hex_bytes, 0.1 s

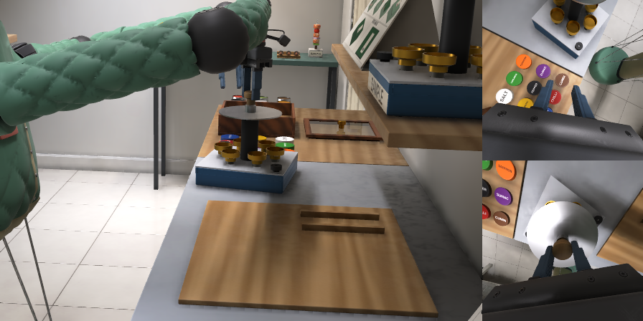R 35 326 1769, 0 100 0, 53 0 -85, 34. L -18 349 2045, 9 88 -47, -98 -1 -19, 37. Base. Camera 547, 1 27 96, 100 -3 0

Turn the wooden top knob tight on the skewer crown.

7FE7FC8008037F5A7FCAF800800800800800800AAB800800800
